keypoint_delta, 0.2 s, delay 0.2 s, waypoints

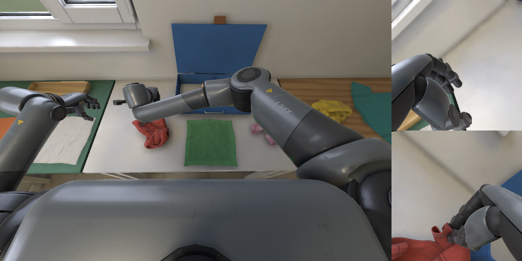R -216 525 415, 0 100 4, -2 -4 100, 0, tips 16 36 125, 24 50 125, 6 51 126, -13 47 121. L -451 473 331, -1 100 0, 1 0 -100, 45, tips 17 -16 124, 26 -78 125, 6 -77 125, -15 -78 121. Base. Head 0 63. Camera 625, 0 89 45, 100 0 0

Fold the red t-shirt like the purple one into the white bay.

R508446482501501517501498517t506536483i498479490m500488494r500500500 L501500499499500497498499506t500500500i500500500m500500500r500500500 B500500500 E497499
